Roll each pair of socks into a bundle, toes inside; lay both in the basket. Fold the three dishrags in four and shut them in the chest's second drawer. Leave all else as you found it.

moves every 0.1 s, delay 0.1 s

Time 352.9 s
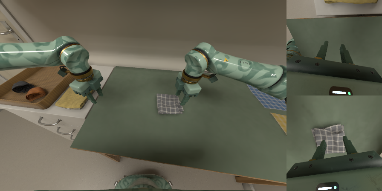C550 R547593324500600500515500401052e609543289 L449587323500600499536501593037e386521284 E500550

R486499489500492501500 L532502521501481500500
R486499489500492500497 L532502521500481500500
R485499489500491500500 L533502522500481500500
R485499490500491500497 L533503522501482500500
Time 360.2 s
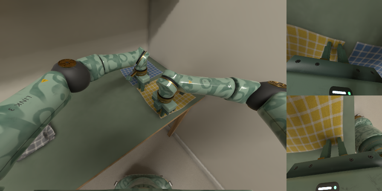C550 R524610315499600499555500416020e594553297 L498609359499600501445499583020e449541306 E500550

L502503496
R498503502501500500496 L502503496500500500496
R498502503 L502502496
R498502503500500501496 L502503497499500500496
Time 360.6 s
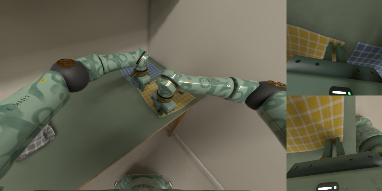C550 R523610316500600500555500416012e593553297 L499609358499600501445498583012e449541306 E500550

R498503503 L502503497
R498503502500500500497 L502502497499500499497
R498502503 L502502497
R498502503 L502503497
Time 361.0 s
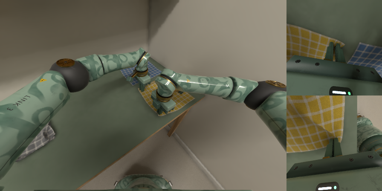C550 R523610317500600499555499416002e592553298 L499609357500600501445499583008e448541306 E500550

R498502503 L502503496
R498503503
hold
R499502502 L501502498
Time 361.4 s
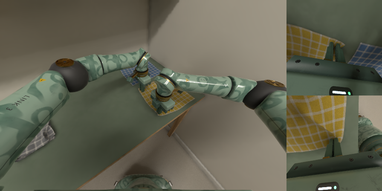C550 R522610317500600499555499416002e592553298 L499609357500600501445499583008e448541307 E500550

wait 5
R499500501 L500501498
R498498501502499500500 L500499497
R497495501 L500497497499500500500
R497492499 L499494496
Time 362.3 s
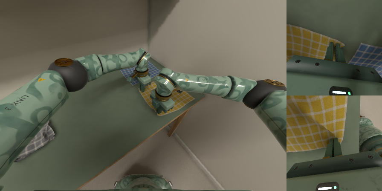C550 R522610317500600500555500417002e591553298 L500609356500600501445499583008e448540306 E500550

R496488497 L495489495499500500500
R494483495 L491484494
R493480494 L490480494500500500495
R493481494 L491480493
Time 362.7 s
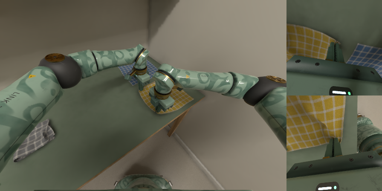C550 R520604316500600501555501417002e590550299 L497604354500600500445500583003e444537307 E500550

R496488496 L494488495
hold
R500500500 L500500499
hold
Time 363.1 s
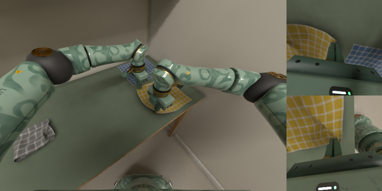C550 R518600315500600501555501417002e589547300 L495600353500600500445500583002e439534307 E500550

hold
hold
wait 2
R501491495500496500500 L496490492500497499500
R502482491500493500500 L493481484499493499500
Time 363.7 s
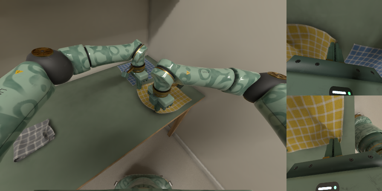C550 R518600315500600500556501417002e589547300 L495599352500600500444500583002e439534307 E500550

R503477489501491500500 L490476480499491500500
R503478489500491500500 L490477479499491501500
R503478490499491499500 L491477480500491500500
R503478490499490499500 L491477480500491500500
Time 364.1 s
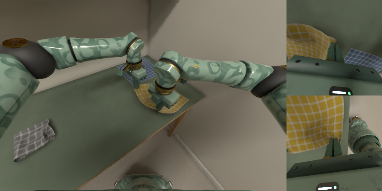C550 R519591311499600501566501425002e591542300 L491590344500600500435500576002e431528306 E500550

R503478492500488500500 L490477478499488500500
R504479493500486500500 L489479476499485500500
R504480494500484500500 L490479475499484500500
R503480495500484500500 L490480475499485501500
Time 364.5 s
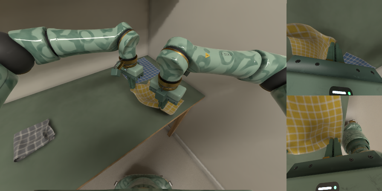C550 R521582308500600500578500438002e592535300 L487581335501600500422501562002e422523304 E500550

R503480495500484500500 L490480475499485501500
R504481495500485499500 L490480476499484501500
R503483497500485499500 L492482477499484500500
R501485500500485500500 L494484478500485500500
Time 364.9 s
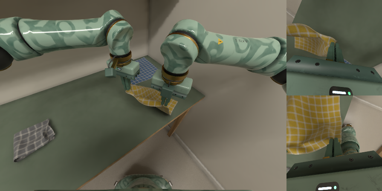C550 R522574306500600501590500457002e593529299 L483573325500600500410501543002e415519301 E500550

R500486501500485500500 L495486479500485501500
R500486501500485500500 L495486479499485501500
R500487501500485500500 L496486479499485500500
R500487501500485500500 L496486479499485500500
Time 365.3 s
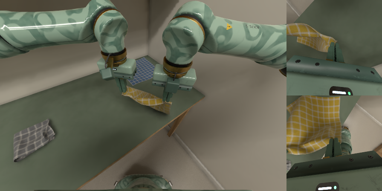C550 R522568307500600501598500478002e593523299 L481567316500600500403500522002e410516299 E500550

R501486501500485500500 L495486480499485501500
R501487501500486500500 L496487481500486501500
R500492501500491500500 L497492487500491500500
R500497500
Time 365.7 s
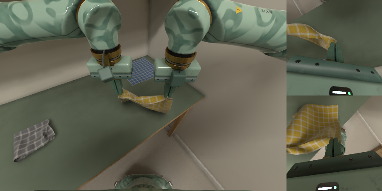C550 R523563308500600501600500499002e593518298 L479562308500600500400500502002e407514297 E500550

L500500499499499500500
hold
hold
hold
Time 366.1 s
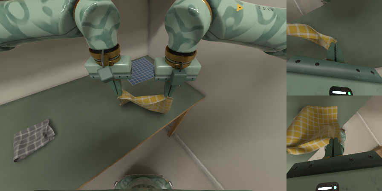C550 R523563308500600500600500500002e593518298 L479562308500600499400500500002e407514297 E500550

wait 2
B500500501
B500500509
B500500522
L499499500 B500500537
